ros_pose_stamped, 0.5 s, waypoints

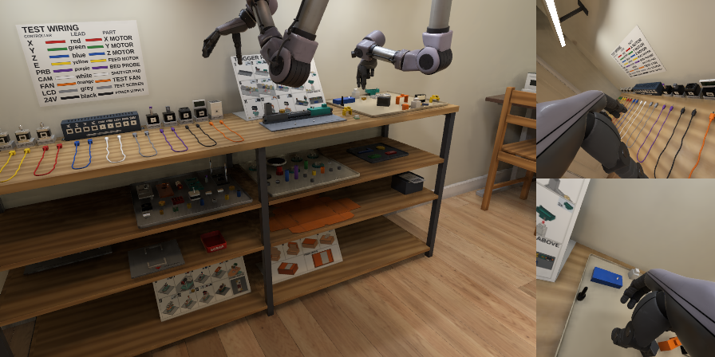R 455 -373 958, 0 0 -100, 80 -60 0, 42, tips 14 18 124, 23 75 125, 5 75 126, -11 40 66, -27 37 59. L 472 333 1140, 12 23 -97, -62 -74 -25, 96, tips 15 12 123, 26 -105 124, 5 -106 125, -16 -106 122, -40 -102 103. Base. Camera -673 963 1236, 76 -52 -39, -58 -81 -5
right_pose: {position: {x: 0.4546, y: -0.3727, z: 0.9585}, orientation: {x: 0.895, y: 0.445, z: 0.000, w: 0.000}}
right_gripper: {position: 0.0417}
right_thumb: {thumb_x: 0.0145, thumb_y: 0.0184, thumb_z: 0.1242}
right_index: {index_x: 0.0231, index_y: 0.0753, index_z: 0.1251}
right_middle: {middle_x: 0.0050, middle_y: 0.0749, middle_z: 0.1256}
right_ring: {ring_x: -0.0113, ring_y: 0.0402, ring_z: 0.0657}
right_little: {little_x: -0.0270, little_y: 0.0372, little_z: 0.0590}
left_pose: {position: {x: 0.4724, y: 0.3332, z: 1.1403}, orientation: {x: -0.933, y: 0.335, z: -0.017, w: 0.128}}
left_gripper: {position: 0.0960}
left_thumb: {thumb_x: 0.0150, thumb_y: 0.0120, thumb_z: 0.1231}
left_index: {index_x: 0.0259, index_y: -0.1054, index_z: 0.1244}
left_middle: {middle_x: 0.0050, middle_y: -0.1062, middle_z: 0.1253}
left_ring: {ring_x: -0.0161, ring_y: -0.1063, ring_z: 0.1217}
left_little: {little_x: -0.0397, little_y: -0.1020, little_z: 0.1032}
base: {forward: 0.0000, left: 0.0000, turn_left: 0.000}

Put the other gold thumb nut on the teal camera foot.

right_pose: {position: {x: 0.4545, y: -0.3715, z: 0.9582}, orientation: {x: 0.895, y: 0.445, z: 0.000, w: 0.000}}
right_thumb: {thumb_x: 0.0140, thumb_y: 0.0182, thumb_z: 0.1242}
right_index: {index_x: 0.0232, index_y: 0.0760, index_z: 0.1250}
right_ring: {ring_x: -0.0115, ring_y: 0.0402, ring_z: 0.0658}
right_little: {little_x: -0.0274, little_y: 0.0371, little_z: 0.0584}
left_pose: {position: {x: 0.4724, y: 0.3341, z: 1.1406}, orientation: {x: -0.933, y: 0.336, z: -0.017, w: 0.128}}
base: {forward: -0.0079, left: -0.0564, turn_left: -0.001}
